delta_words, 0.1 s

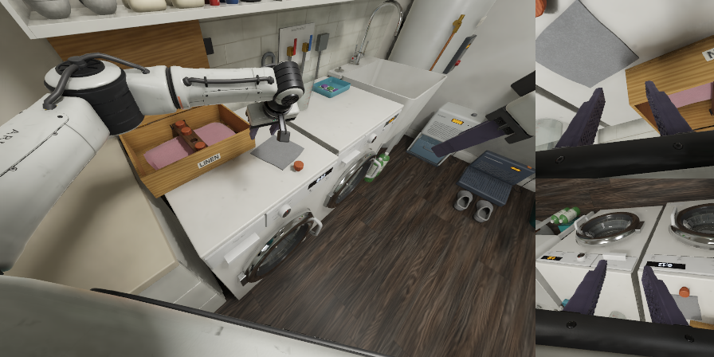R 371 221 284, 9 86 50, -89 29 -34, 52. L -18 355 508, -21 82 54, -93 -1 -36, 60. Base. Camera 481, 0 76 65, 100 0 0

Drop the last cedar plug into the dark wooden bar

R right 0 L right 47 down 17 near 18 tipnear 1 cw 1 tipright 1 open 2 B500500500
